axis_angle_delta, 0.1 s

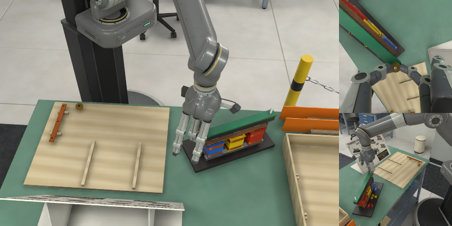R 684 -176 966, 0 0 -100, 29 -96 0, 20, tips 0 -22 175, 30 103 173, 0 20 177, -30 100 174. Base. Camera 1080 -723 1795, -46 48 -75, 72 70 1

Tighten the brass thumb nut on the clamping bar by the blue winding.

position: -0.1 0.0 0.0; rotation: 0.00 0.00 -1.00 26.0; gripper: 0.5; thumb: 0.0 2.2 -1.0; index: 0.0 0.6 -0.4; middle: 0.0 -3.4 -1.6; ring: 0.0 0.0 0.0
base: 0.0 0.0 0.0
